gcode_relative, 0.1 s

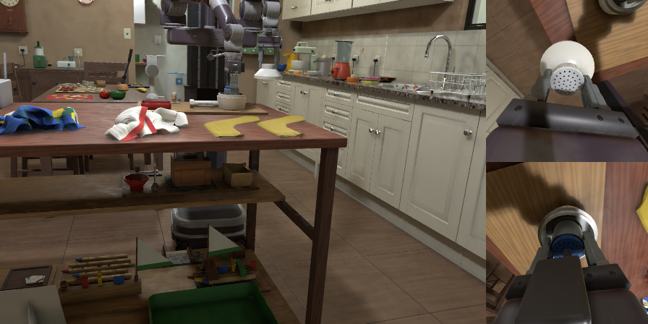R 556 15 939, -1 0 -100, 100 0 -1, 59. L 443 192 1042, 0 0 -100, -51 -86 0, 57. Base. Camera 2162 -284 1091, -94 21 -26, 21 98 4

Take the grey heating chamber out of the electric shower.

T1 G91 G1 X-4.4 Y-2.2 Z17.7 A0.0 B0.0 C0.0 S49.1
T2 G91 G1 X0.0 Y0.0 Z0.0 A0.0 B0.0 C0.0 S47.2
